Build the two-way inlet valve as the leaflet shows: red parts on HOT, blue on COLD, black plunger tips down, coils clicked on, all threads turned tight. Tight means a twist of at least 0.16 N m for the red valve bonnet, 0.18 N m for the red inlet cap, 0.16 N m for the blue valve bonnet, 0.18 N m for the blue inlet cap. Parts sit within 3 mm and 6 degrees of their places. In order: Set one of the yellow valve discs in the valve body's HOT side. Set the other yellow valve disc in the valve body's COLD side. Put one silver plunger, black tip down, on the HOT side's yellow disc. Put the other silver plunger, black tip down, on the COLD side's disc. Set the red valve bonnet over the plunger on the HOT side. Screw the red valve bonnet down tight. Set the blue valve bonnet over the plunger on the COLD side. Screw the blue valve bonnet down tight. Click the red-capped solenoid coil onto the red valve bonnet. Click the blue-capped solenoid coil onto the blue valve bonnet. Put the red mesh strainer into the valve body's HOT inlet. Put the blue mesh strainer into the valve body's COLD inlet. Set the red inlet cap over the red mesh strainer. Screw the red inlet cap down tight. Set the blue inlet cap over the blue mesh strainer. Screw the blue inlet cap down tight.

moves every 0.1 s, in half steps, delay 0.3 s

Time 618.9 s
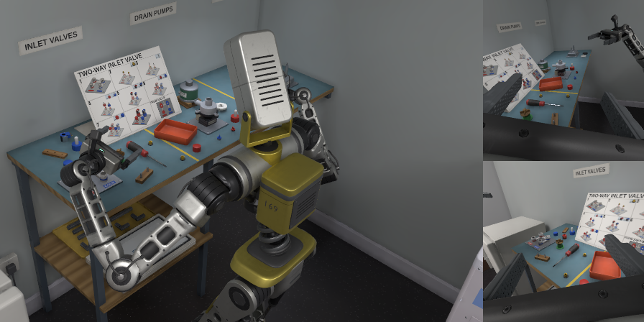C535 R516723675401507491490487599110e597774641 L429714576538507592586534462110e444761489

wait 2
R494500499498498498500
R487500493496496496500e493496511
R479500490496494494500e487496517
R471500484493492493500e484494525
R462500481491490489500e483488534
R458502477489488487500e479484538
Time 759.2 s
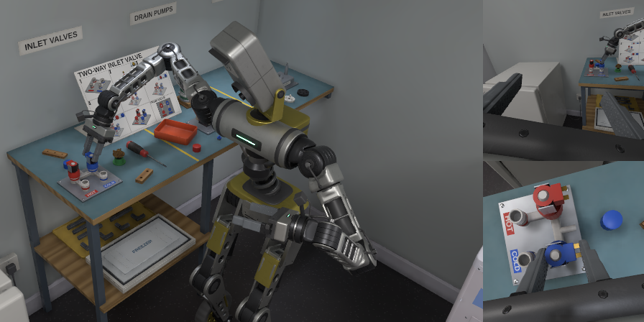C535 R385773632471589466423499564043e447700701 L517714503408507538538534586110e604761519

R500500500500500500500
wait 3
R500500500500500500512
hold
hold
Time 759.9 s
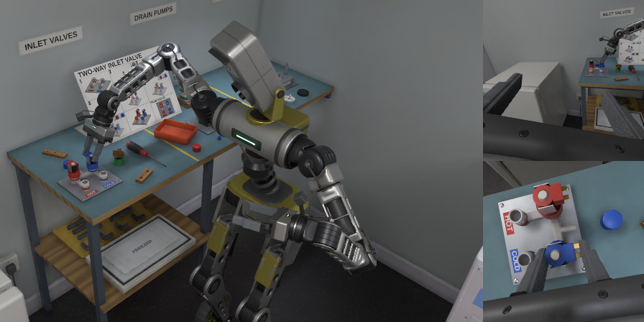C535 R385773632471589466423499564043e447700700 L517714503408507538538534586110e604761519

hold
R502488500
R502456496502500498500
R504432480502498498477
R512436449500492498500
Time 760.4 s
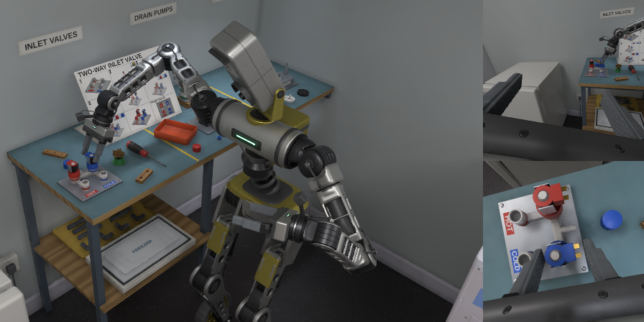C535 R385773632471589466423499564055e447700701 L517714503408507538538534586110e604761519

R520452422500488498500
R522464408500486500500
R528470403500486500500
R534470407500486500500
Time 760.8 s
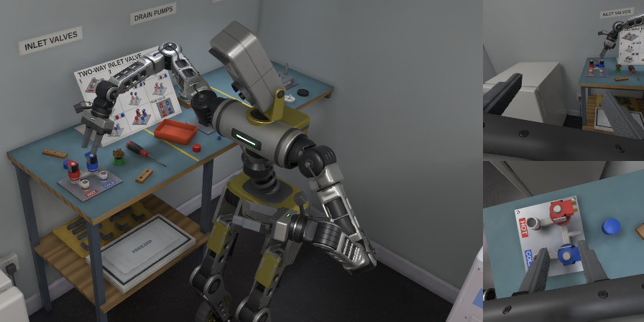C535 R387760624473590465421500561032e444701699 L517714503408507538538534586110e604761519

R541470408500486500500
R547470410500486500500
R551472413500486500500
R553472417500486500500
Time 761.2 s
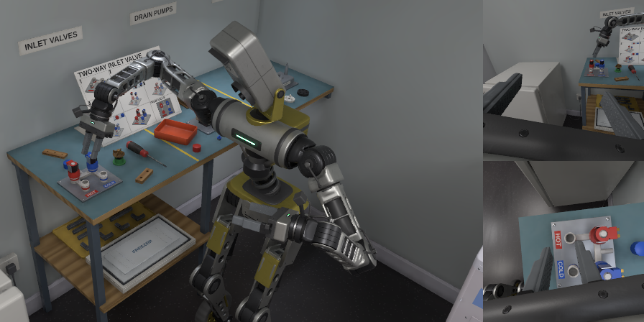C535 R393753604477590463415500553032e432709690 L517714503408507538538534586110e604761519

R550474428498486500500
R539480443498490500500
R527488462500494500500e478512458
R512494481500496500500
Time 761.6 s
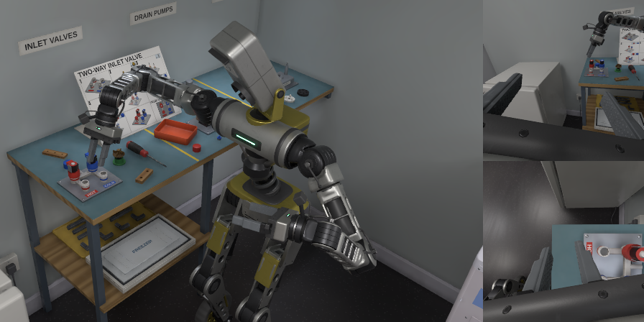C535 R403748588481590461410500545032e423717678 L517714503408507538538534586110e604761519

hold
hold
hold
hold
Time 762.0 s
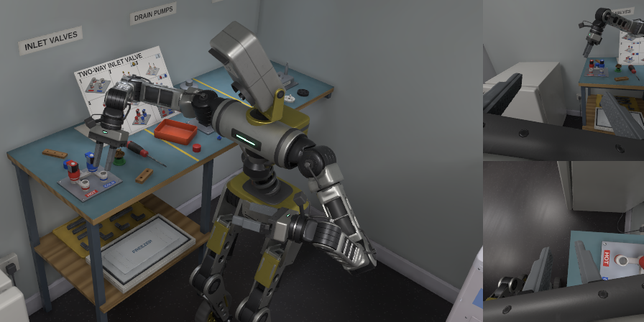C535 R409744579483590460408500539032e418720669 L517714503408507538538533586110e604761519

B497500500
B487500501
B472500501
B457500502
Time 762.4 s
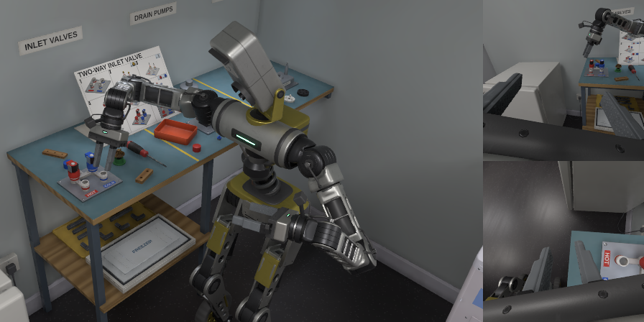C535 R410745579483590460408500539032e418720669 L517714503408507538538533586110e604761519

B449500502
R502498502 B448500502
B454500502
B465500501
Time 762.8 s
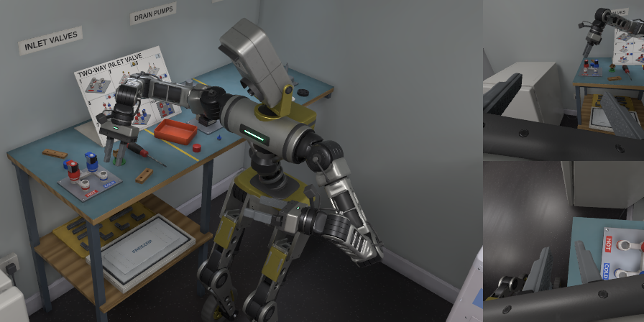C535 R420745591483590460408500539032e428720681 L528714516408507538538534586110e615761532

B482500500
B493500497
B492500490
B481500480
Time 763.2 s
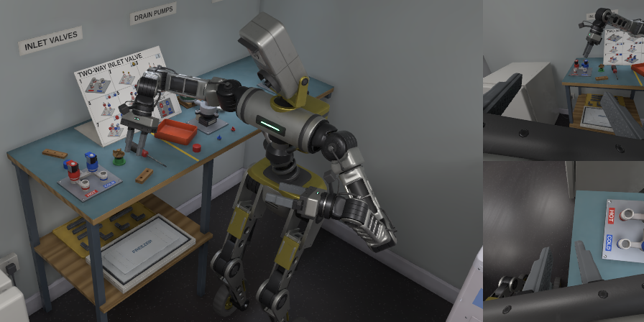C535 R430744603483590459408500539032e437720691 L538714528408507538538534586110e624761543

B469501470
R502498506 B458501461
L500500502 B450502452
R500498504 B443503445
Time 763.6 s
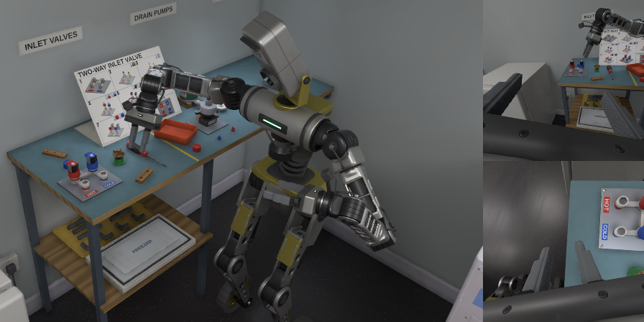C535 R433745615481590461410500544032e445720705 L537714535410507543542533584110e625761546

L500498502 B438504440
B435504436
R502500500 B433504434
L500500500 B432504433
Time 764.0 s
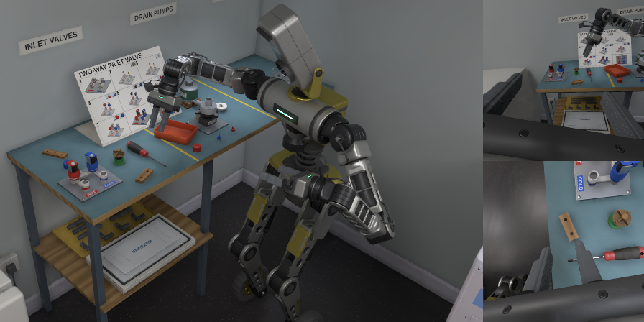C535 R444745648476590463417500555032e465720730 L537714554416507555553533578110e625761552

B432504434
B435504437
B440503442
B446503447
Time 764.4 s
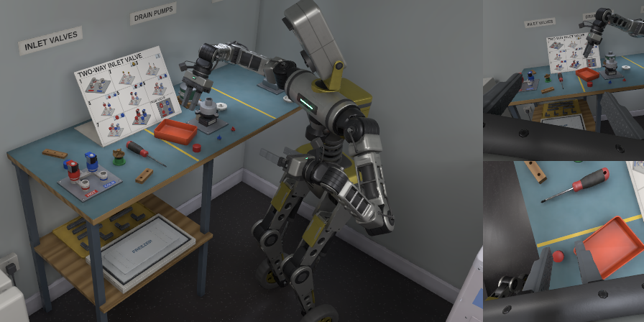C535 R473744696468590470431500572032e516720775 L541714584431507572569534564110e628761563

B453502454
B462502462
B471501471
R496502496 L498502496 B481500481
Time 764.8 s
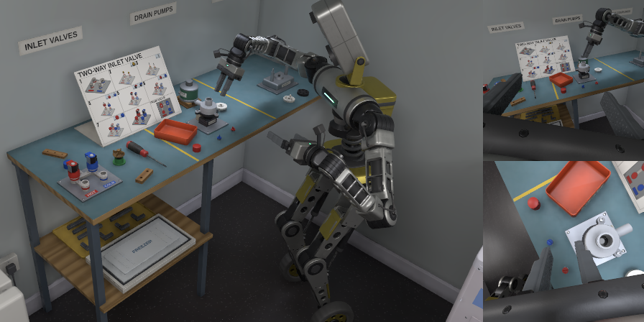C535 R500744726464590475444500583032e555720797 L550714604443507582579534552110e631761570

B491500491
hold
L498502496
R500500498
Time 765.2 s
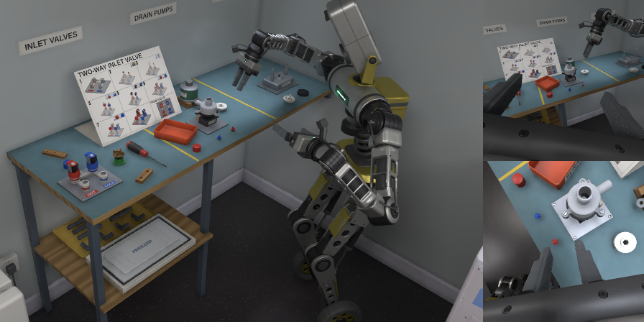C535 R512744736462590477449500586032e571720803 L554714611448507585582534547110e633761572

hold
hold
hold
R503532490
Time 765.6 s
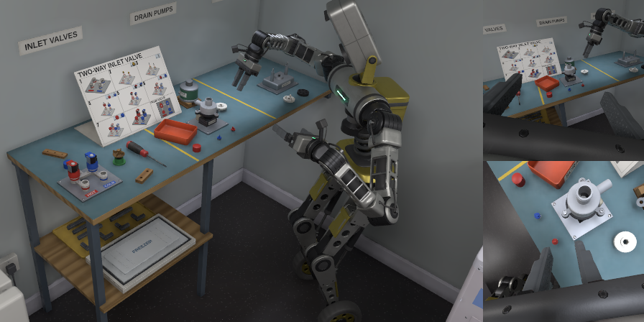C535 R511745736462590477449500586032e570720803 L553714611448507585582534547110e633761572

R504566480
R506588473
R505594469
R507596469
R504592472
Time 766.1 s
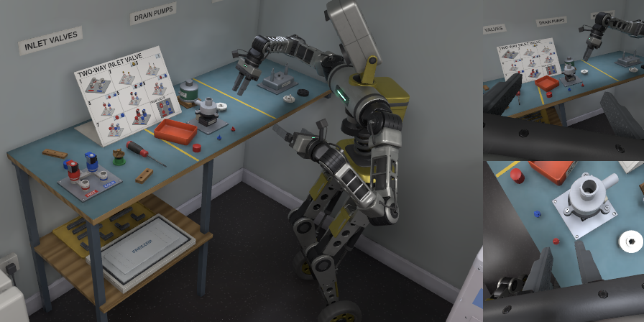C535 R512754733462590478449500586032e571723803 L553714611448507585582534547110e633761572

R496580474500498500500
R488568481
R485554485
R485540489
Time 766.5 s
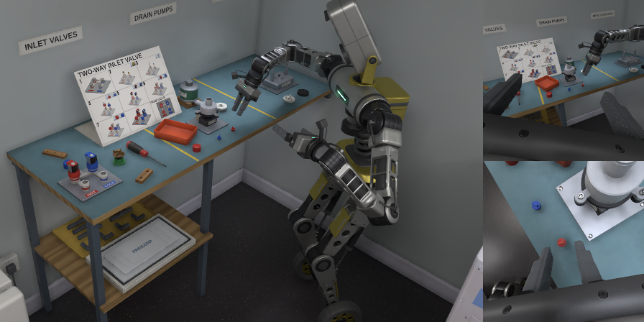C535 R513774726463590478449500586032e569730801 L553714611448507585582534547110e633761572

R492522495
R496508500
hold
hold
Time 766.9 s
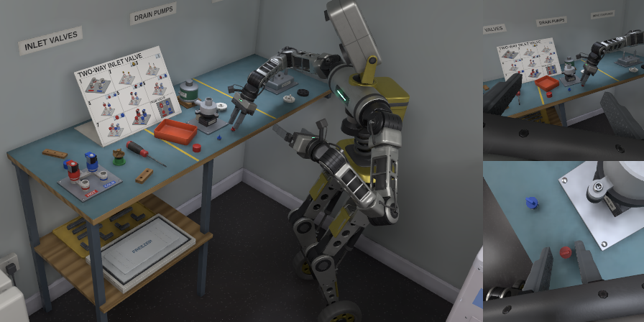C535 R510784723463590477448500586032e567734798 L553714611448507585582534547110e633761572

R500498500500500500475
hold
hold
hold
